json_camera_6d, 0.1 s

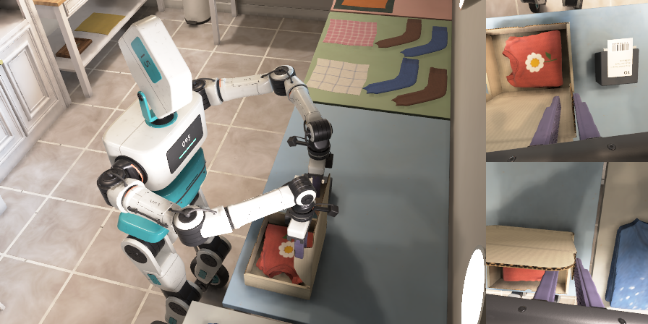R 172 261 1465, 7 72 69, -35 67 -66, 25. L 244 93 1628, 7 72 69, 24 -69 68, 24. Base. Camera 1452, -7 -72 -69
{"right": {"position": [0.172, 0.261, 1.465], "rotation": [0.934, 0.197, -0.298, -0.351, 0.666, -0.658], "gripper": 0.025}, "left": {"position": [0.244, 0.093, 1.628], "rotation": [-0.969, -0.113, 0.220, 0.236, -0.689, 0.685], "gripper": 0.024}, "base": [0.000, 0.000, 0.000]}

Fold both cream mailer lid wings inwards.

{"right": {"position": [0.171, 0.262, 1.464], "rotation": [0.955, 0.154, -0.254, -0.289, 0.678, -0.675], "gripper": 0.027}, "left": {"position": [0.244, 0.092, 1.629], "rotation": [-0.950, -0.164, 0.265, 0.304, -0.679, 0.669], "gripper": 0.026}, "base": [0.000, 0.000, 0.000]}
